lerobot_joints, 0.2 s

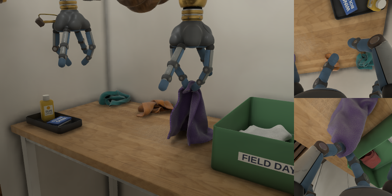R joints 16 -5 -18 106 -2 -101 97, 500 -216 199, 0 0 -100, -9 -100 0, 4, tips 0 -7 178, 146 0 157, 0 16 180, -146 0 158. L joints -58 -16 44 119 10 -102 -42, 469 220 248, 9 0 -100, -50 87 -4, 36, tips 0 28 179, 146 0 158, 0 -28 179, -145 0 158. Torso joints 712. Base. Camera -181 -481 339, 83 50 -25, 52 -86 0
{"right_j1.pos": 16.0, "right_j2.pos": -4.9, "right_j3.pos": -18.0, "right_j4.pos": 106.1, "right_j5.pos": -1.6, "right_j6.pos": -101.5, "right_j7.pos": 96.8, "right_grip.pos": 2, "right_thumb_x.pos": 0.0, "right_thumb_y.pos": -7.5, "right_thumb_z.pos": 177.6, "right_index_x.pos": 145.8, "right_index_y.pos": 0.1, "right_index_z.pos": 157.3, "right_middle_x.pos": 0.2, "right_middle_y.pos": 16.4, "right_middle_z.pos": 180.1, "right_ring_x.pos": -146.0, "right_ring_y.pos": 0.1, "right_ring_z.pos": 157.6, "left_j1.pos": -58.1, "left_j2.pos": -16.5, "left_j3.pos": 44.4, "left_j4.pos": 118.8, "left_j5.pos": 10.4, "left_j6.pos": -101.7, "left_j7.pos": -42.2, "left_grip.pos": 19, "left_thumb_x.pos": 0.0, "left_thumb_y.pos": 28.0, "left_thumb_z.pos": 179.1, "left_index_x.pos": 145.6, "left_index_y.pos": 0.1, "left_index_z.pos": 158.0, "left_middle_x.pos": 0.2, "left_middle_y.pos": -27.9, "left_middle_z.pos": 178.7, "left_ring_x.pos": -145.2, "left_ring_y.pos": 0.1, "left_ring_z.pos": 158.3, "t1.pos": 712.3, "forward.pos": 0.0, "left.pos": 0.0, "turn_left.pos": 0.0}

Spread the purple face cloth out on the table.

{"right_j1.pos": 16.2, "right_j2.pos": -4.9, "right_j3.pos": -18.1, "right_j4.pos": 105.4, "right_j5.pos": -1.6, "right_j6.pos": -100.7, "right_j7.pos": 96.8, "right_grip.pos": 0, "right_thumb_x.pos": 0.0, "right_thumb_y.pos": -3.4, "right_thumb_z.pos": 175.5, "right_index_x.pos": 145.7, "right_index_y.pos": 0.1, "right_index_z.pos": 157.5, "right_middle_x.pos": 0.2, "right_middle_y.pos": 9.3, "right_middle_z.pos": 176.7, "right_ring_x.pos": -146.3, "right_ring_y.pos": 0.1, "right_ring_z.pos": 157.3, "left_j1.pos": -58.1, "left_j2.pos": -16.8, "left_j3.pos": 44.1, "left_j4.pos": 118.1, "left_j5.pos": 10.4, "left_j6.pos": -100.8, "left_j7.pos": -42.1, "left_grip.pos": 19, "left_thumb_x.pos": 0.0, "left_thumb_y.pos": 27.8, "left_thumb_z.pos": 179.0, "left_index_x.pos": 145.9, "left_index_y.pos": 0.1, "left_index_z.pos": 157.7, "left_middle_x.pos": 0.2, "left_middle_y.pos": -28.2, "left_middle_z.pos": 178.8, "left_ring_x.pos": -145.7, "left_ring_y.pos": 0.1, "left_ring_z.pos": 158.1, "t1.pos": 737.6, "forward.pos": 0.0, "left.pos": 0.2, "turn_left.pos": 0.0}
